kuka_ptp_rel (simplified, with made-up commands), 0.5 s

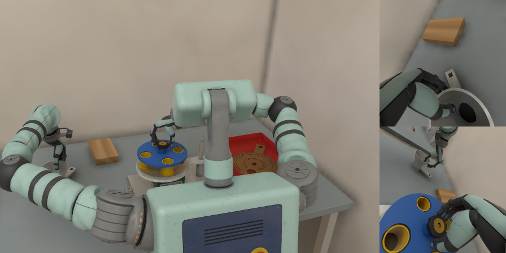R joints 112 49 -71 104 103 -76 62, 528 25 166, 0 0 -100, 71 70 0, 40, tips 5 13 103, 22 66 105, 4 66 105. L joints 85 72 -60 73 119 -95 32, 618 371 69, -36 10 -93, -89 27 37, 22, tips 13 -23 104, 20 -57 105, 5 -56 105. Torso joints 143. Base. Camera -572 301 812, 84 -28 -45, -29 -95 5

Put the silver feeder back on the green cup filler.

R: GRIP(51.8)
R: SET_thumb({thumb_x 6.1, thumb_y -1.0, thumb_z 1.0})
R: SET_index({index_x -1.1, index_y 2.5, index_z 0.1})
R: SET_middle({middle_x 1.2, middle_y 1.1, middle_z 0.0})
L: PTP_REL {A1 -0.81, A2 0.36, A3 0.08, A4 0.72, A5 -0.41, A6 0.81, A7 -0.15}
L: GRIP(17.0)
L: SET_thumb({thumb_x -0.1, thumb_y -3.8, thumb_z -0.1})
L: SET_index({index_x 0.0, index_y 3.1, index_z 0.0})
L: SET_middle({middle_x 0.0, middle_y 3.7, middle_z -0.1})
